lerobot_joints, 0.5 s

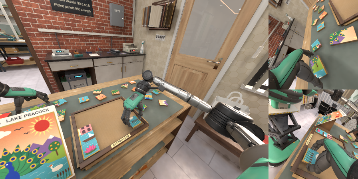R joints 75 51 -58 96 114 -94 -56, 443 -162 51, -22 -3 -98, -25 97 2, 51, tips 15 13 124, 23 79 125, 7 79 125, -10 42 57, -22 41 52. L joints 112 45 -112 58 124 -49 -51, 695 316 42, 12 12 -98, -66 75 1, 96, tips 15 11 123, 24 -105 125, 6 -105 125, -10 -40 66, -21 -39 59. Torso joints 188. Base. Camera 175 -34 406, 79 -34 -52, -36 -93 7
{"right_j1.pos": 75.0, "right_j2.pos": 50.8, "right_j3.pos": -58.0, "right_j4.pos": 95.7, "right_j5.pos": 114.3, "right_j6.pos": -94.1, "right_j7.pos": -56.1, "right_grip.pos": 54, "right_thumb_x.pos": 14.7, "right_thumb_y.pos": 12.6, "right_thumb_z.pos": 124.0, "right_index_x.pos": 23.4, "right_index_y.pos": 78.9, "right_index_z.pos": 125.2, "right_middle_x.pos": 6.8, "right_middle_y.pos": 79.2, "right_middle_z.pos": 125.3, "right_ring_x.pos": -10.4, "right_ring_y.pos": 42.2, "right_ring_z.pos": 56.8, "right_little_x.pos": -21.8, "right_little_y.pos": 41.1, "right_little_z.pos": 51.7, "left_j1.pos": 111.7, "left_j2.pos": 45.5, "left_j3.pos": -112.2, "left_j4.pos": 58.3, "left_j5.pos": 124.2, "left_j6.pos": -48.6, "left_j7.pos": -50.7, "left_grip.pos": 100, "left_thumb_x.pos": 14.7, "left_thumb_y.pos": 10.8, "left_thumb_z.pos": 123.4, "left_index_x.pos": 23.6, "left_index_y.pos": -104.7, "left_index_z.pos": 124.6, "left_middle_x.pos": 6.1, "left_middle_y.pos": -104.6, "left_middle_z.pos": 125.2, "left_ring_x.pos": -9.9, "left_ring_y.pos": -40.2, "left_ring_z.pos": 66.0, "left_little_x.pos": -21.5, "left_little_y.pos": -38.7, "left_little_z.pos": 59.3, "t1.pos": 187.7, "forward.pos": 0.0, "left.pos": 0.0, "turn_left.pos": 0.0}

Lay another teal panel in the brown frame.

{"right_j1.pos": 73.4, "right_j2.pos": 50.7, "right_j3.pos": -58.4, "right_j4.pos": 95.3, "right_j5.pos": 113.6, "right_j6.pos": -93.1, "right_j7.pos": -57.2, "right_grip.pos": 38, "right_thumb_x.pos": 14.9, "right_thumb_y.pos": 20.6, "right_thumb_z.pos": 123.3, "right_index_x.pos": 23.6, "right_index_y.pos": 74.5, "right_index_z.pos": 124.4, "right_middle_x.pos": 6.8, "right_middle_y.pos": 75.3, "right_middle_z.pos": 124.5, "right_ring_x.pos": -10.6, "right_ring_y.pos": 42.4, "right_ring_z.pos": 56.5, "right_little_x.pos": -21.1, "right_little_y.pos": 40.2, "right_little_z.pos": 52.3, "left_j1.pos": 111.6, "left_j2.pos": 45.4, "left_j3.pos": -112.2, "left_j4.pos": 58.2, "left_j5.pos": 124.2, "left_j6.pos": -48.7, "left_j7.pos": -50.8, "left_grip.pos": 100, "left_thumb_x.pos": 14.4, "left_thumb_y.pos": 11.0, "left_thumb_z.pos": 123.0, "left_index_x.pos": 23.5, "left_index_y.pos": -104.9, "left_index_z.pos": 124.5, "left_middle_x.pos": 6.0, "left_middle_y.pos": -104.4, "left_middle_z.pos": 125.2, "left_ring_x.pos": -10.0, "left_ring_y.pos": -40.3, "left_ring_z.pos": 65.4, "left_little_x.pos": -21.2, "left_little_y.pos": -38.7, "left_little_z.pos": 59.3, "t1.pos": 187.7, "forward.pos": 0.1, "left.pos": 0.0, "turn_left.pos": 0.0}
